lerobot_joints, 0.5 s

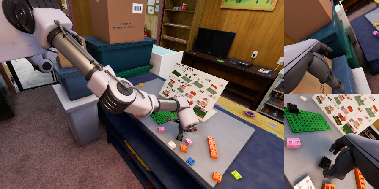R joints -2 54 58 88 -40 -47, 373 -680 57, 0 0 -100, 100 5 0, 56, tips 15 11 124, 24 82 125, 5 83 125, -11 40 65, -27 37 59. L joints 20 1 131 2 -114 1, 470 275 352, 0 0 -100, -100 0 0, 96, tips 15 12 123, 26 -105 124, 5 -106 125, -16 -106 122, -40 -102 103. Torso joints 700. Base. Camera -218 -749 642, 73 42 -53, 52 -85 5
{"right_j1.pos": -2.3, "right_j2.pos": 54.2, "right_j3.pos": 58.1, "right_j4.pos": 87.6, "right_j5.pos": -40.2, "right_j6.pos": -46.6, "right_grip.pos": 59, "right_thumb_x.pos": 14.8, "right_thumb_y.pos": 11.1, "right_thumb_z.pos": 123.9, "right_index_x.pos": 23.7, "right_index_y.pos": 82.2, "right_index_z.pos": 125.5, "right_middle_x.pos": 5.0, "right_middle_y.pos": 82.5, "right_middle_z.pos": 125.0, "right_ring_x.pos": -11.4, "right_ring_y.pos": 40.5, "right_ring_z.pos": 65.4, "right_little_x.pos": -27.0, "right_little_y.pos": 37.4, "right_little_z.pos": 59.4, "left_j1.pos": 20.5, "left_j2.pos": 1.5, "left_j3.pos": 130.6, "left_j4.pos": 1.6, "left_j5.pos": -114.1, "left_j6.pos": 1.1, "left_grip.pos": 100, "left_thumb_x.pos": 15.0, "left_thumb_y.pos": 12.0, "left_thumb_z.pos": 123.1, "left_index_x.pos": 25.9, "left_index_y.pos": -105.4, "left_index_z.pos": 124.4, "left_middle_x.pos": 5.0, "left_middle_y.pos": -106.2, "left_middle_z.pos": 125.3, "left_ring_x.pos": -16.1, "left_ring_y.pos": -106.3, "left_ring_z.pos": 121.7, "left_little_x.pos": -39.7, "left_little_y.pos": -102.0, "left_little_z.pos": 103.2, "t1.pos": 700.3, "forward.pos": 0.0, "left.pos": 0.0, "turn_left.pos": 0.0}

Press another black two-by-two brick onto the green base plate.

{"right_j1.pos": 3.2, "right_j2.pos": 50.7, "right_j3.pos": 50.2, "right_j4.pos": 87.4, "right_j5.pos": -41.5, "right_j6.pos": -53.6, "right_grip.pos": 40, "right_thumb_x.pos": 14.9, "right_thumb_y.pos": 20.1, "right_thumb_z.pos": 123.9, "right_index_x.pos": 22.7, "right_index_y.pos": 72.3, "right_index_z.pos": 125.5, "right_middle_x.pos": 5.0, "right_middle_y.pos": 72.3, "right_middle_z.pos": 125.1, "right_ring_x.pos": -11.5, "right_ring_y.pos": 40.6, "right_ring_z.pos": 65.4, "right_little_x.pos": -27.3, "right_little_y.pos": 37.5, "right_little_z.pos": 59.2, "left_j1.pos": 20.4, "left_j2.pos": 1.5, "left_j3.pos": 130.6, "left_j4.pos": 1.6, "left_j5.pos": -114.1, "left_j6.pos": 1.1, "left_grip.pos": 100, "left_thumb_x.pos": 15.0, "left_thumb_y.pos": 12.0, "left_thumb_z.pos": 123.1, "left_index_x.pos": 25.9, "left_index_y.pos": -105.4, "left_index_z.pos": 124.4, "left_middle_x.pos": 5.0, "left_middle_y.pos": -106.2, "left_middle_z.pos": 125.3, "left_ring_x.pos": -16.1, "left_ring_y.pos": -106.3, "left_ring_z.pos": 121.7, "left_little_x.pos": -39.7, "left_little_y.pos": -102.0, "left_little_z.pos": 103.2, "t1.pos": 700.3, "forward.pos": 0.0, "left.pos": 0.0, "turn_left.pos": 0.0}
